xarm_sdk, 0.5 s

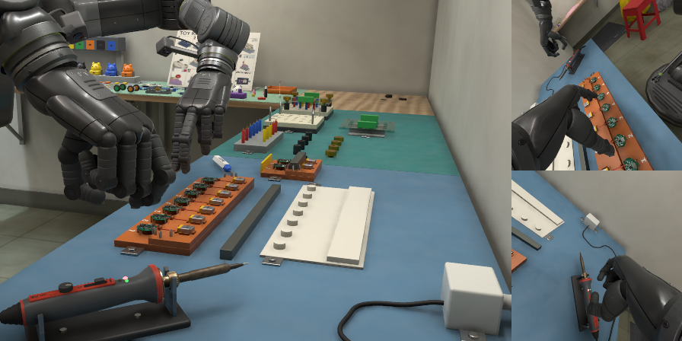R 482 -250 893, 0 0 -100, 100 0 0, 13, tips 17 27 107, 17 67 108, 7 43 74, -10 40 66, -21 39 59. L 427 128 861, 0 0 -100, 1 100 0, 96, tips 15 12 123, 24 -104 125, 6 -106 125, -10 -40 66, -22 -39 60. Base. Camera 726 -719 1066, -22 94 -25, 97 23 3
right.set_servo_cartesian([481.9, -250.2, 892.6, 180.0, -0.1, 89.9])
right.set_gripper_position(119)
right.move_thumb(16.7, 26.7, 106.9)
right.move_index(17.2, 67.1, 107.8)
right.move_middle(6.7, 43.2, 73.8)
right.move_ring(-10.2, 40.1, 65.8)
right.move_little(-21.1, 39.2, 59.2)
left.set_servo_cartesian([427.2, 127.6, 861.3, 179.8, -0.1, 179.3])
left.set_gripper_position(850)
left.move_thumb(14.9, 11.6, 123.1)
left.move_index(23.8, -103.8, 125.0)
left.move_middle(6.4, -106.1, 125.5)
left.move_ring(-9.5, -40.4, 66.2)
left.move_little(-21.7, -38.6, 59.7)
base.move(0.0, 0.0, 0.0)

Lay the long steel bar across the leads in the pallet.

right.set_gripper_position(692)
right.move_thumb(17.5, -8.9, 123.8)
right.move_index(21.8, 101.3, 125.2)
right.move_middle(5.0, 87.8, 123.8)
right.move_ring(-10.2, 40.3, 65.5)
right.move_little(-20.9, 39.0, 58.9)
left.move_thumb(15.1, 11.2, 123.6)
left.move_index(24.0, -105.9, 124.9)
left.move_middle(6.5, -106.5, 125.4)
left.move_ring(-9.5, -40.5, 65.7)
left.move_little(-21.4, -39.1, 59.3)
base.move(0.0, 0.1, 0.0)
